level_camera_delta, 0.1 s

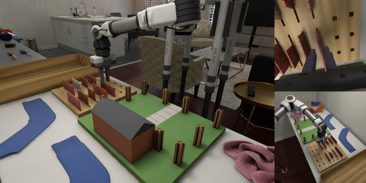R -157 318 793, 0 100 0, 73 0 68, 20. Base. Camera 406, 0 43 90, 100 0 0

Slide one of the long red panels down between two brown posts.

R500519500
